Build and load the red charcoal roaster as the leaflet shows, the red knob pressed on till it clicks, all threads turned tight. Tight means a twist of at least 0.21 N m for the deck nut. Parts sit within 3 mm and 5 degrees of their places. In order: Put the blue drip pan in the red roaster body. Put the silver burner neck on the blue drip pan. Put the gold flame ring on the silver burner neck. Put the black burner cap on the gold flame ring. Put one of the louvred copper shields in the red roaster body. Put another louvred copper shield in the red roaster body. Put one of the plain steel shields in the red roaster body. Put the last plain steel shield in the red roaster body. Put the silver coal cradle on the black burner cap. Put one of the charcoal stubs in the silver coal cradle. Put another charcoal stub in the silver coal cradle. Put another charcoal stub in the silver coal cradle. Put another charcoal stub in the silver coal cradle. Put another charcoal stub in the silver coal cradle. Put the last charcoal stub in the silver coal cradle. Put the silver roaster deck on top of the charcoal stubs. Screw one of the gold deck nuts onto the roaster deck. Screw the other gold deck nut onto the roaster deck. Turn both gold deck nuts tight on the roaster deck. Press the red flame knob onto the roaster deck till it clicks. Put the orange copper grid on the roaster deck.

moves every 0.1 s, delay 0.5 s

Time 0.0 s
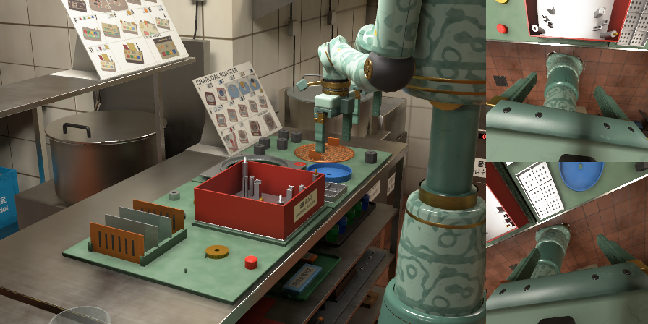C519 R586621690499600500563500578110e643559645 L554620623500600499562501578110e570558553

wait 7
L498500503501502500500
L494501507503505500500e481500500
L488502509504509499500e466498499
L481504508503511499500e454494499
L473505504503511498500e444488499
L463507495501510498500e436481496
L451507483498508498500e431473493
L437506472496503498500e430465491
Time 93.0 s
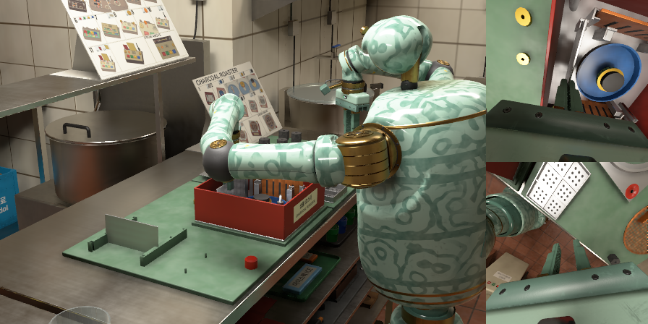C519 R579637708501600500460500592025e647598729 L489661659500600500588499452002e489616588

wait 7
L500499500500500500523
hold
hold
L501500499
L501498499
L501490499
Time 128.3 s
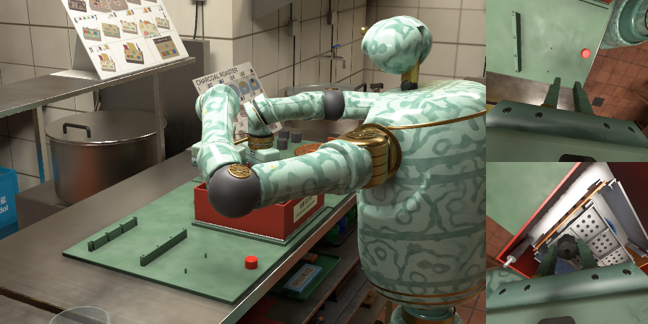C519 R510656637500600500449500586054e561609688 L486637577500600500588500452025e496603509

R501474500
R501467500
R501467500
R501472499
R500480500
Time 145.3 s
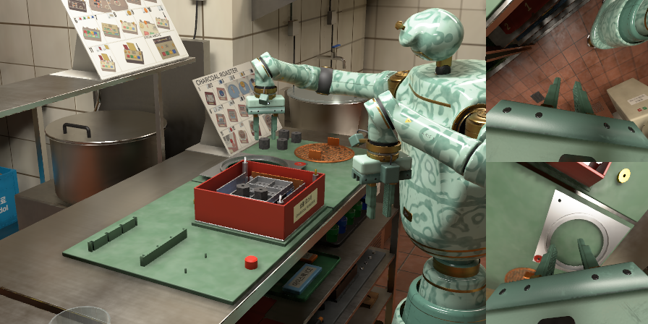C519 R517644725499600500401499486041e569610772 L570637557500600500596500528025e625603516

R513511561500497500500
R513511561501497500500
R513511560501497500500
R513510558500497500500
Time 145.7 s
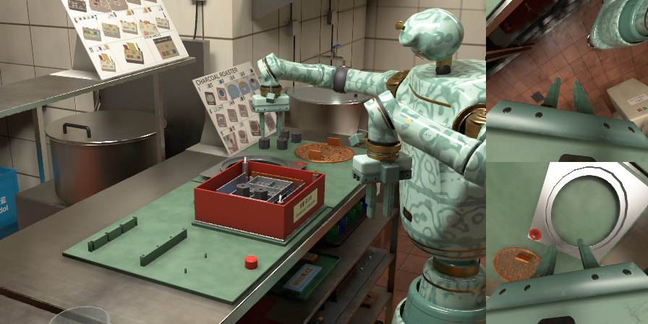C519 R522649750500600500402500481041e585610783 L570637557500600500596500528025e625603516

R512510555500497500500
R510511546
R507512534501498500500
R505513520
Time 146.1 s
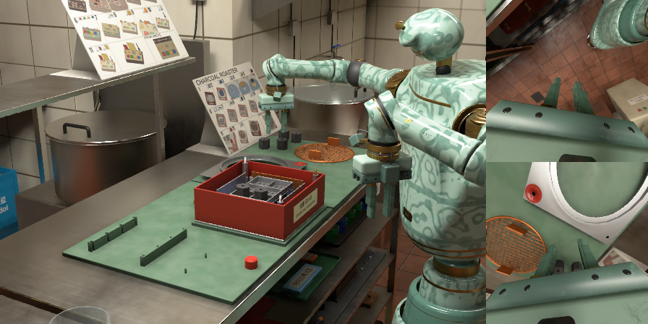C519 R528654776500600500403500477041e599606788 L570637557500600500596500528025e625603516

R502512509
R501507502
hold
hold
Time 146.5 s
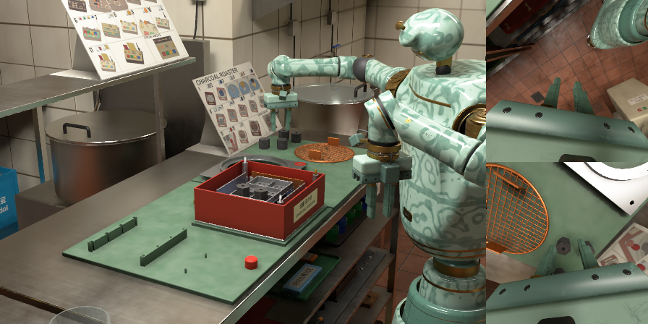C519 R533659798500600499403500474041e604603789 L570637557500600500596500528025e625603516

hold
hold
hold
R500500499
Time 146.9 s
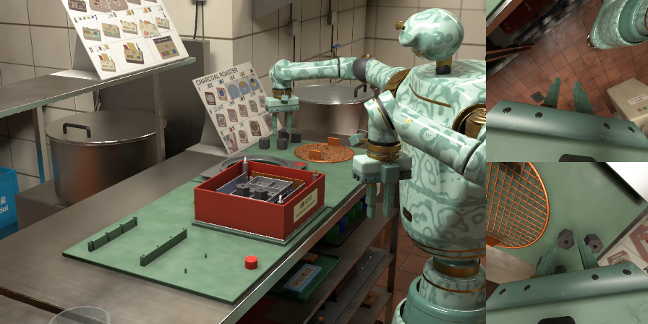C519 R534664804500600500404500473041e605603789 L570637557500600500596500528025e625603516

hold
R500500499
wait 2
R501505502500503500512
R501512504500505500500
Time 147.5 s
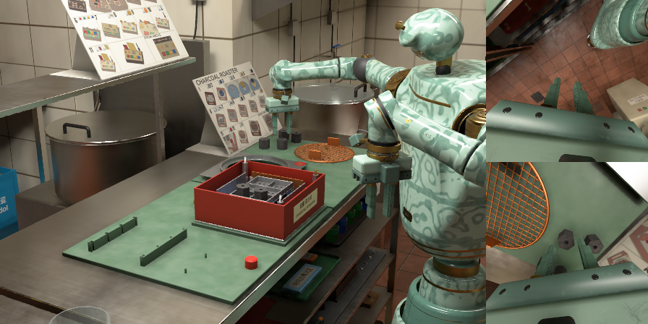C519 R534664804500600500404500473041e605603789 L570637557500600500596500528025e625603516

R501517503500504500500
R501517501
R501514500
R500510500
R500506500
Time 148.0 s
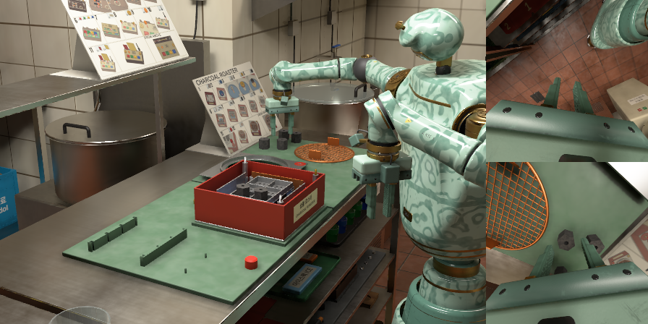C519 R534665804500600500403500475053e605603789 L570637557500600500596500528025e625603516

hold
hold
hold
R501499500500500500476
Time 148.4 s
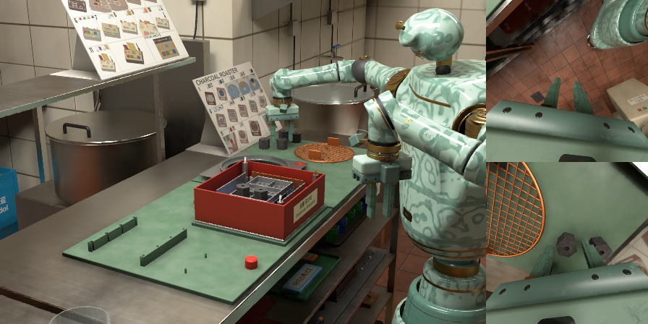C519 R534672804500600500403500477053e604604789 L570637557500600500596500528025e625603516

hold
hold
hold
R500494499
R500484498
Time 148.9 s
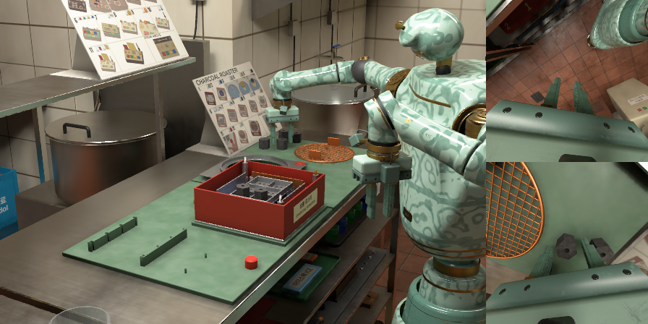C519 R534673804500600500403500477053e604605789 L570637557500600500596500528025e625603516

R499473489500499501500
R497465474500496500500
R496466459500494500500
R495473447499492500500
R494482440499491500500
